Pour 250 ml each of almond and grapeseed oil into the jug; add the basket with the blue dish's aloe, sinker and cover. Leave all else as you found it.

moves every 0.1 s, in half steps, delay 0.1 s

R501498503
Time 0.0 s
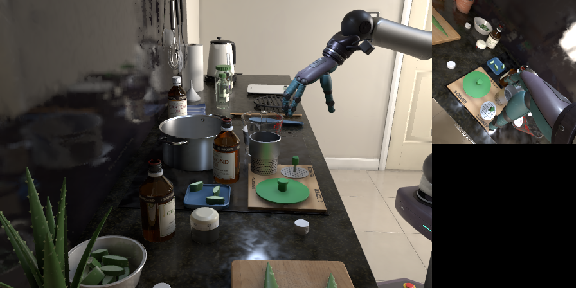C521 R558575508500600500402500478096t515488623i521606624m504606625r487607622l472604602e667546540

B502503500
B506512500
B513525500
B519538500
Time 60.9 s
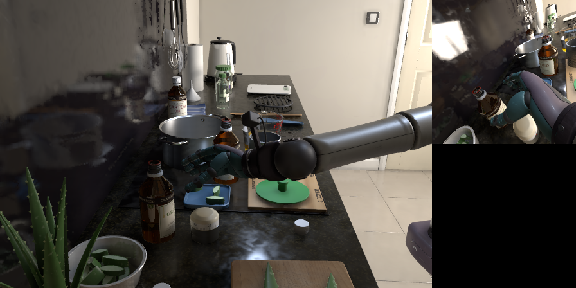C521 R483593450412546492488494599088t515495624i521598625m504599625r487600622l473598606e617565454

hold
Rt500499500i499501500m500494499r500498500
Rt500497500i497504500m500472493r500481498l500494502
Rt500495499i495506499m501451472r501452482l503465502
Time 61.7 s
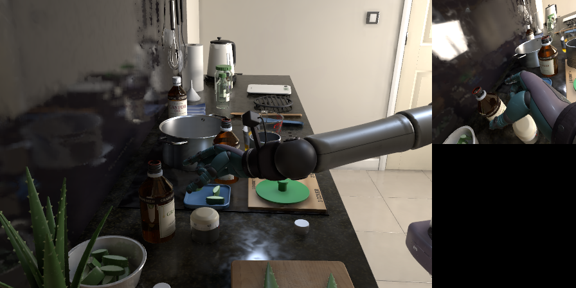C521 R483593450412547492488494599070t515489623i516602625m505545584r489542584l478542590e617565454

Rm501500496l500501491
Rr501500498l501500498
R503498503501498498500t500505501i499494501r500500499l500501497
R505500510504496495500t500511501i499488501r500500499
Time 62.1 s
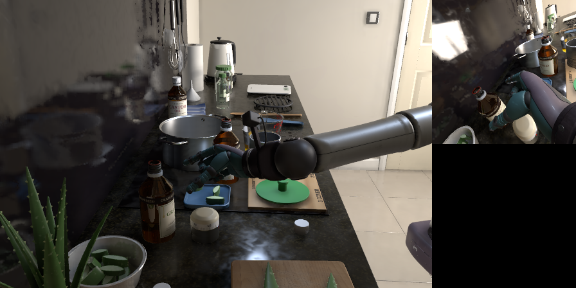C521 R483593450412547492488494599071t515488623i516604624m506544575r490540567l479538563e617565454

R507500517508490490500t500513501i500488501
R509504529514484484500t500513500i500492499
R512504538519478477500t500512500i500492499
R513508543521476471500t500513500i500489500
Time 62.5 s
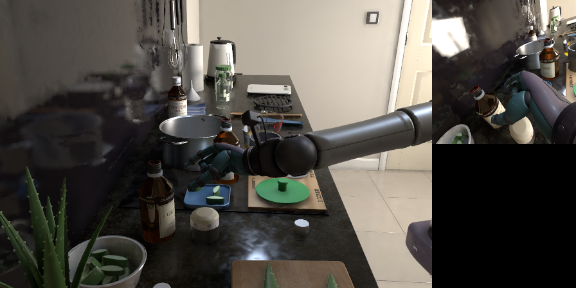C521 R484594452415551490483491598051t515501624i515591626m507544574r490540566l478539560e618563456

R513506543523474470500t500513500i500488500
R513508541523474470500t500511500i500488500
R512508540523472470500t500510500i500488500
R512508540523472470500t500509500i500489500
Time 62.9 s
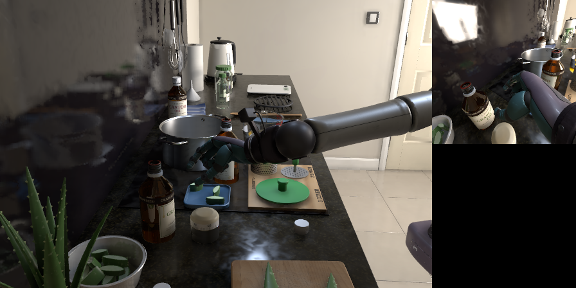C521 R486596459427566486467482593030t515516624i515577625m507544574r490540566l478539560e620559463

R512508540523472470500t500508500i500495500
R512508540523474470500t500501499i500495499
R512508538523474470500t501513497i502484496m500500498r500501498l501500498
R510508537523474470500t500503499i500495499m499500500r500500499l501500499
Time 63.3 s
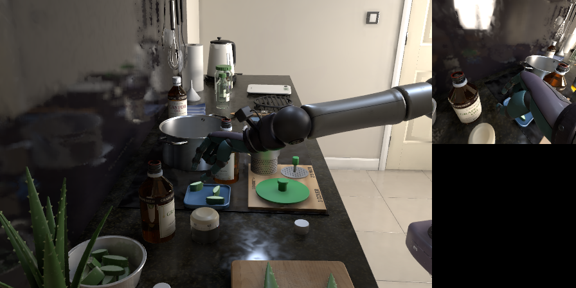C521 R488598465442580486449478583016t515525624i515568625m507544574r490540566l478539560e621557470

R510506537523472470500t501513497i502489497m500500498r500500498l500500498
R510508537523472470500t500496502i499509502m500500501r500500501l500500501
R510508537524472468500
R511510536523472470500
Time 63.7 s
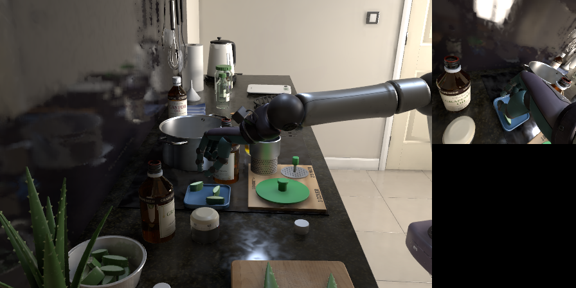C521 R491600471459591490433478571002t516534622i517558623m506544573r490540565l479539559e619557476

R511510536523472470500i499503501
R511510536523474470500
R510512537523474470500
R510512537523474470500
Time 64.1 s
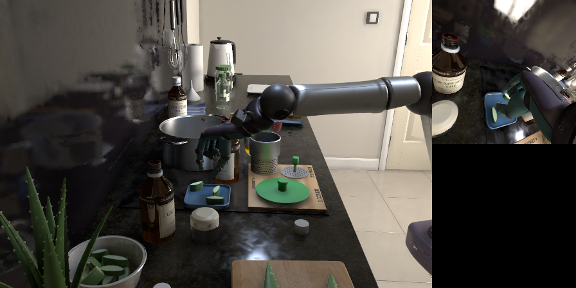C521 R493602477477597498419483556013t515527625i515567626m507544574r490540566l479539560e616558480

R512512538523472470500
R512512538523472470500
R513512536523474470500
R510510531519478475500
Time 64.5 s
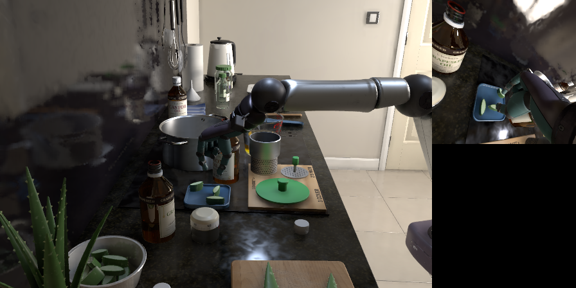C521 R495605484495599509409491540013t515527625i515567626m507544574r490540566l479539560e612560484

R509508524515484482500
R506504515508490490500
hold
hold
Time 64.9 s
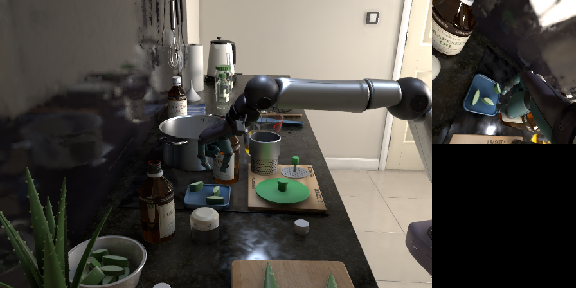C521 R497606489505598518405499530013t515527625i515567626m507544574r490540566l479539560e609562485

hold
hold
hold
hold
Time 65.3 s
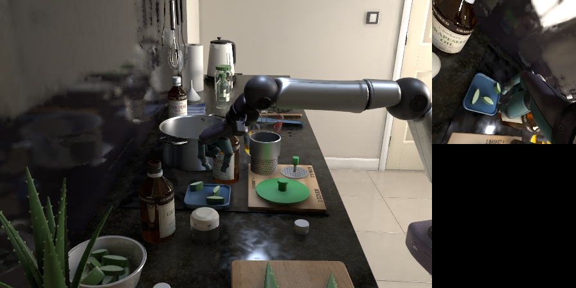C521 R497606489506598519404500529013t515527625i515567626m507544574r490540566l479539560e609562485

hold
hold
hold
hold
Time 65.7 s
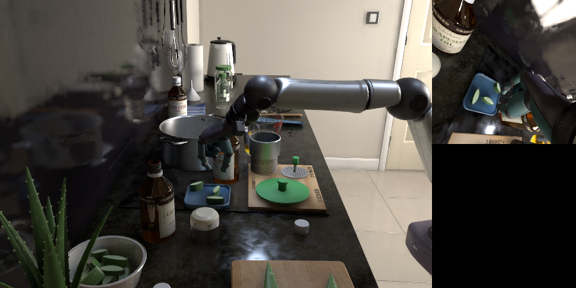C521 R497606489506598519404500529013t515527625i515567626m507544574r490540566l479539560e609562485

R503518497t500502500i500498500
R503538497
R502556494
R501560496
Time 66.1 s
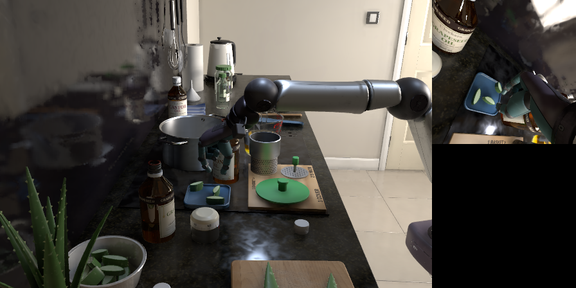C521 R497609488506598519404500529011t515528625i515566626m507544574r490540566l479539560e609562485

R503554499
R503546503
R504538506
R504532506
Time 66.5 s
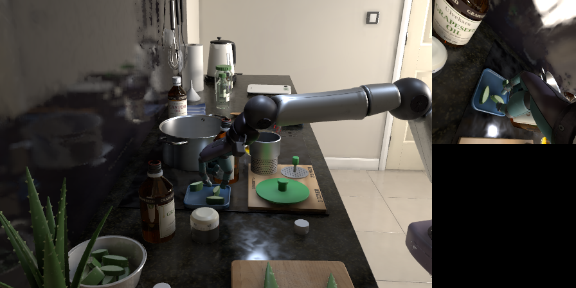C521 R497619488506598519404500529010t515529625i515565626m507544574r490540566l479539560e609562485

R504520506
hold
hold
R502500501t500506500i501494500
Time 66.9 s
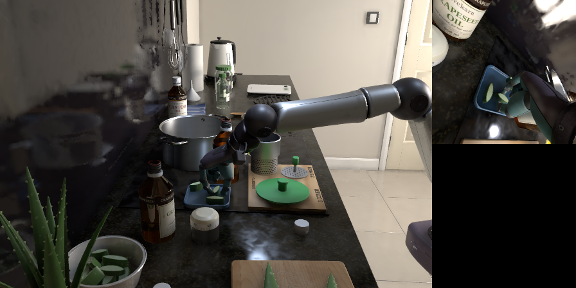C521 R497623489506598519404500529010t515529625i515565626m507544574r490540566l479539560e609562485

hold
Ri501494500
Rt499506500i500494500
Rt500504498i500495498r500500499l500500499
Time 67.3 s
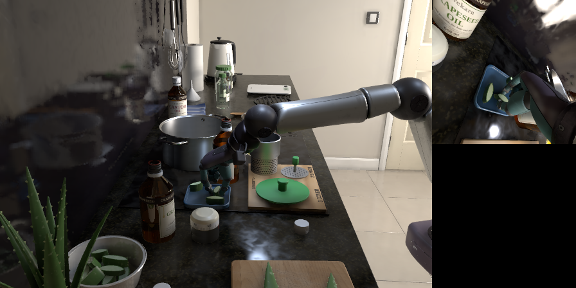C521 R497623489506598519404500529004t515533625i516561626m507544574r490540566l479539560e609562485

Rt500505498m500500497r500500497l500500497
Ri501495498
Ri501496499m500500497r500500497
Rm500500497r500501498l501501498
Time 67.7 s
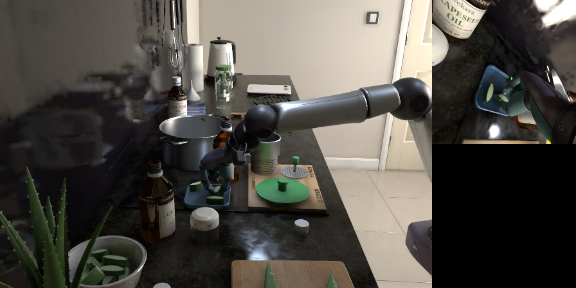C521 R497623489506598519404500529002t515534624i516559625m507544572r490540564l478539558e609562485

hold
hold
R502478501
R503458503
